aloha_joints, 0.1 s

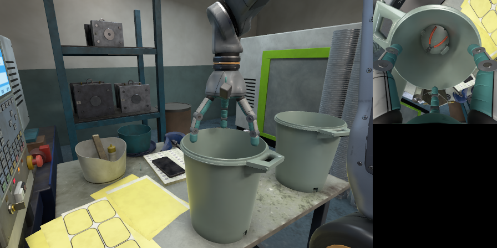R joints 9 1 115 -21 76 -50, 399 -53 262, 0 0 -100, 94 34 0, 140, tips 0 -78 147, 68 39 146, -68 39 146. Torso joints 411. Camera 29 264 431, 83 -48 -29, -50 -87 -1
[0.155, 0.024, 2.000, -0.372, 1.321, -0.870, 0.99, 0.000, -0.078, 0.147, 0.068, 0.039, 0.146, -0.068, 0.039, 0.146, 0.411]

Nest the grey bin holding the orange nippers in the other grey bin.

[0.156, 0.053, 2.078, -0.328, 1.192, -0.826, 0.98, 0.000, -0.078, 0.147, 0.067, 0.039, 0.147, -0.067, 0.039, 0.147, 0.411]
